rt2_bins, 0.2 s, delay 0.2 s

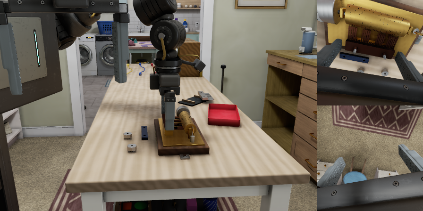R 500 -291 240, 0 0 -100, 71 71 0, 110. L 509 91 60, -1 0 -100, 37 -93 0, 110. Camera 700 -572 307, -29 91 -30, 95 31 0

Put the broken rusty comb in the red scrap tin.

0 128 128 128 128 128 128 0 128 128 128 128 128 128 1
